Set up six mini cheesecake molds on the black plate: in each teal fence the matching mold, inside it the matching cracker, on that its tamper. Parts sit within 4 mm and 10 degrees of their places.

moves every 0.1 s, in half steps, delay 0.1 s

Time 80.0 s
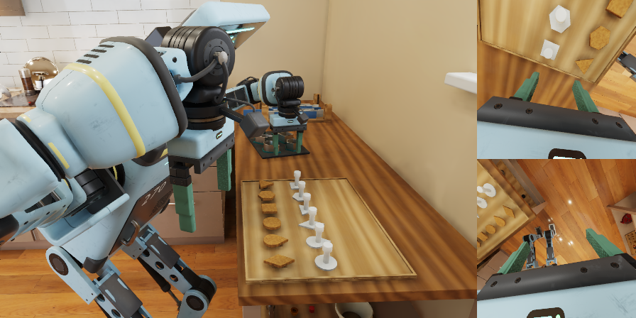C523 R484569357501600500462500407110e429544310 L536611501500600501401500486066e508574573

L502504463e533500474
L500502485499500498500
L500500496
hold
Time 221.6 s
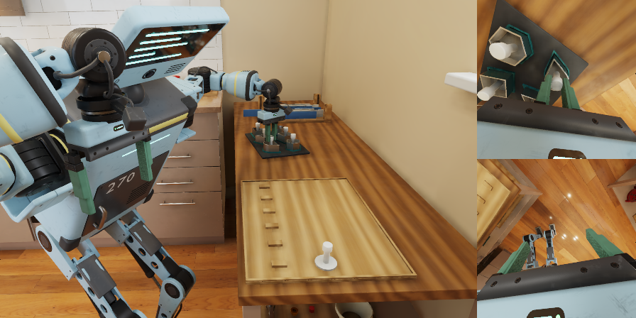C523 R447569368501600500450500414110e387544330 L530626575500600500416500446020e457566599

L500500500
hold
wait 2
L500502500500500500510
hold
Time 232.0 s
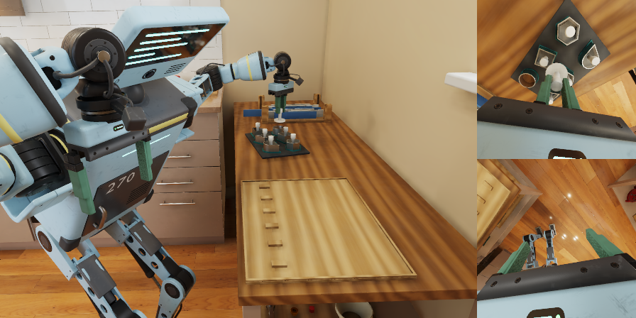C523 R447569368501600500450501414110e387544330 L543602602499600499424499435020e467564596

L499510612e524506495
L499518601e529508493
L499524591
L501522562
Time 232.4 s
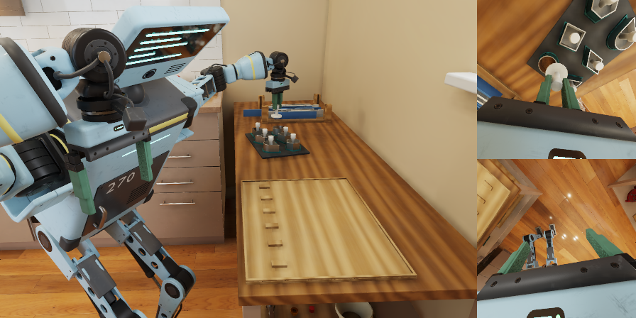C523 R447569368501600500450500414110e387544330 L542606627500600499424499435020e474565595

L501516534
L501512514
L502510506
L503508501
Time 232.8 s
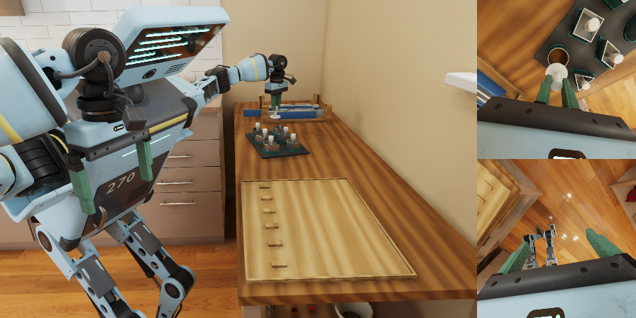C523 R447569368501600500450500414110e387544330 L542609632500600500424500435020e476566594

hold
L499502498
L499502498
hold
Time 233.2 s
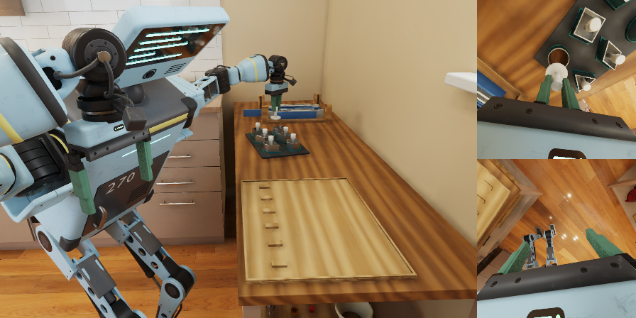C523 R447569368501600500450500414110e387544330 L542610632500600500424500435020e476566594

hold
hold
L507506491
L515514483
L518530480
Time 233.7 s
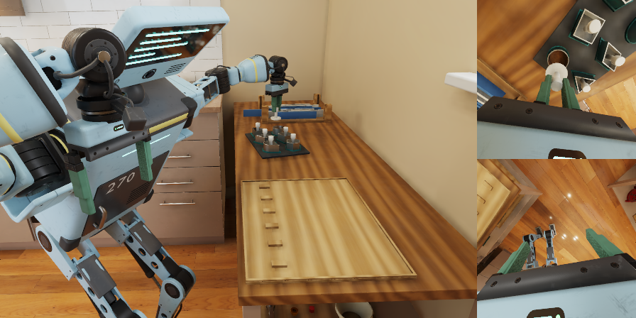C523 R447569368501600500450500414110e387544330 L543611631500600500424500435020e476566594

L516540481
L510540487
L502532495
L500522500
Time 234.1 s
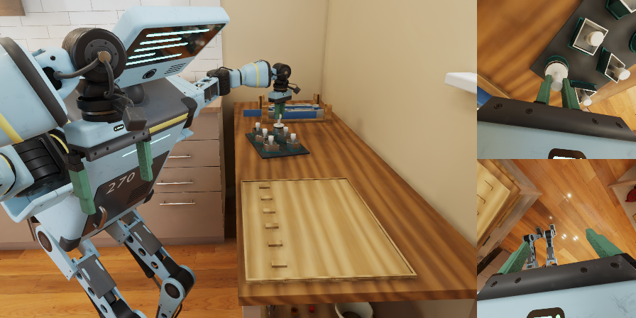C523 R447569368501600500450500414110e387544330 L546619627500600500424500435020e477567594

L498514501
L500508500
hold
hold
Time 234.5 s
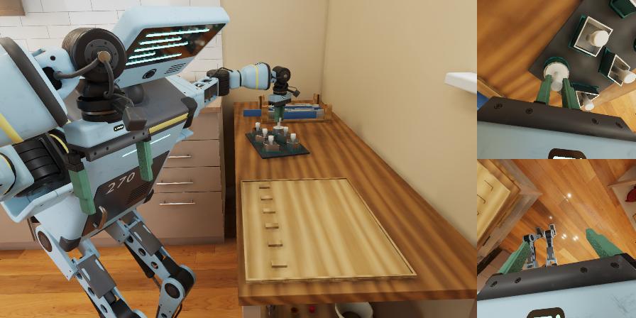C523 R447569368501600500450500414110e387544330 L546621628500600500424500435020e476567594

L500510500
L500520500
L500524500
L500520500
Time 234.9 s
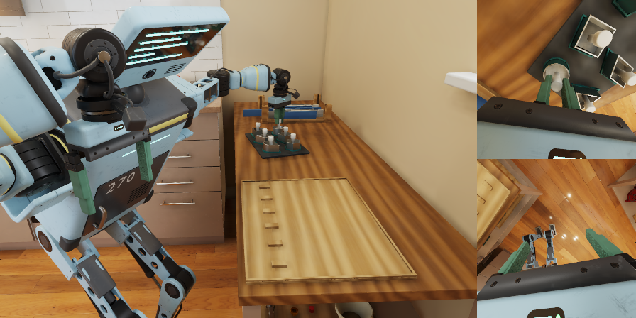C523 R447569368501600500450500414110e387544330 L546625628500600500424500435020e476568594

hold
L500502500
hold
hold
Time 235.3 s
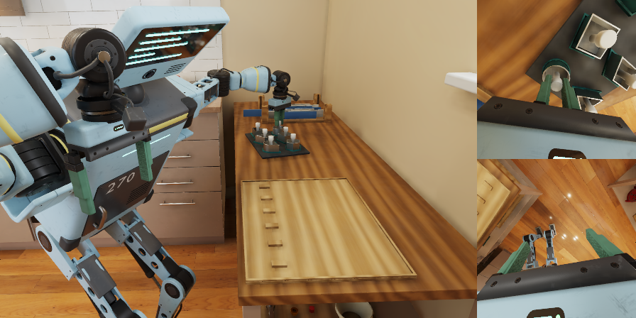C523 R447569368501600500450500414110e387544330 L546626627500600500424500435020e476568594

hold
L500500500500500500510
hold
hold
hold
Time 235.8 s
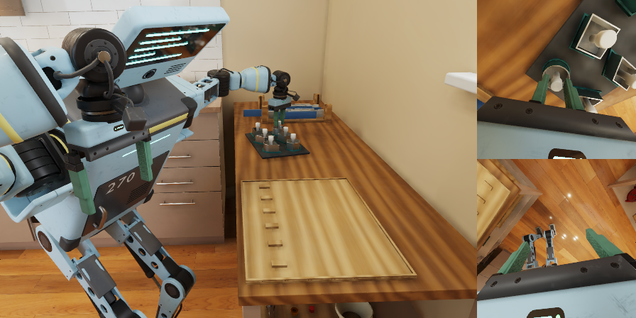C523 R447569368501600500450500414110e387544330 L546626627500600500424500435030e476568594

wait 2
L500486500
L500468500
L500440500e502498499
L496416495500500500540e500494500
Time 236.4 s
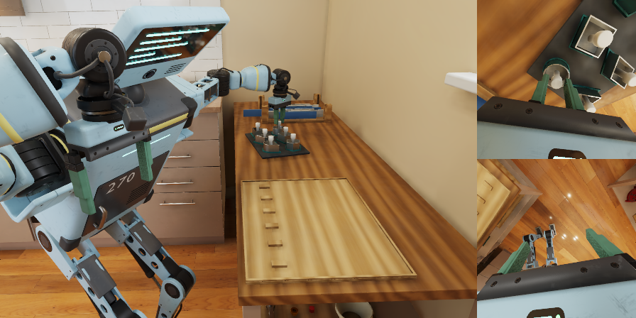C523 R447569368501600500450500414110e387544330 L546623627500600500424500435030e476567594

L486404480500500500540e484484504
L470404467500500500540
L454418449500500500540e441460513
L442436435e420442510
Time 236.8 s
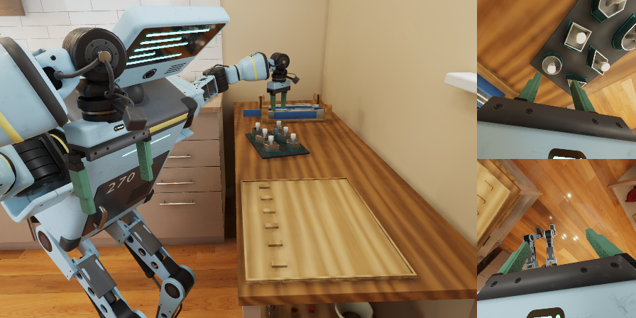C523 R447569368501600500450500414110e387544330 L543603624500600500424500435064e472564595

L437454428e411434503
L440468429e423450500
L455482445
L472490466
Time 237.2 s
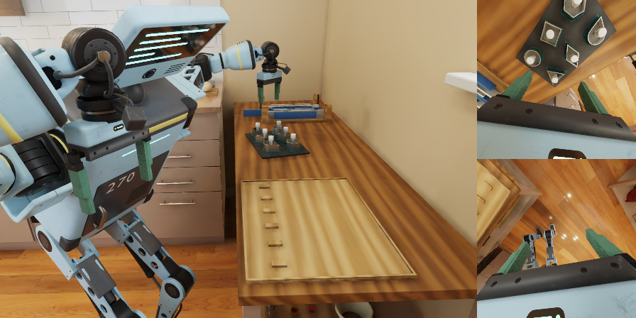C523 R447569368501600500450500414110e387544330 L529592608500600501424501435090e453552596

L487498484
L496500495
hold
hold
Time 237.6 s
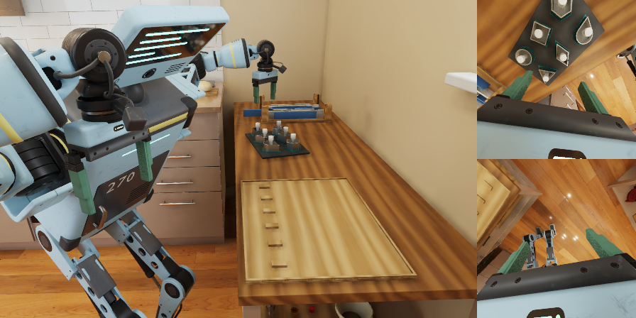C523 R447569368501600500450500414110e387544330 L526591605500600500424500435090e451551596

hold
hold
hold
hold
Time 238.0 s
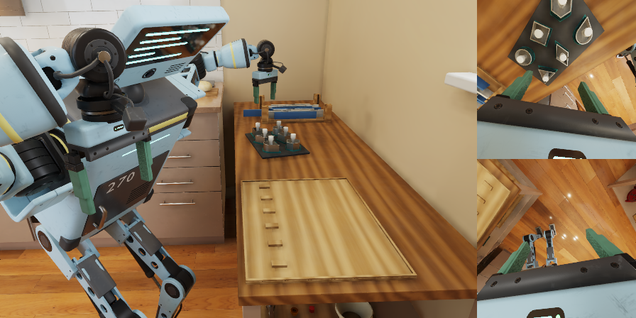C523 R447569368501600500450500414110e387544330 L526591605500600500424500435090e451551596

hold
hold
hold
hold
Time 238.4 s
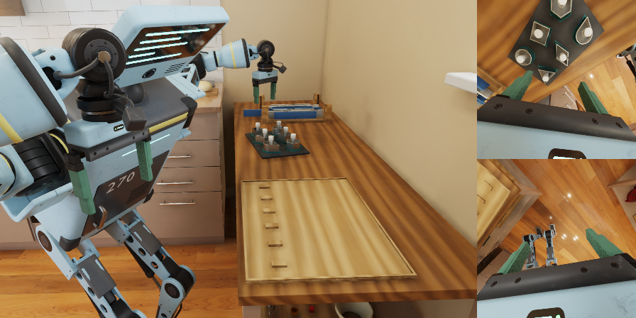C523 R447569368501600500450500414110e387544330 L526591605500600500424500435090e451551596

done
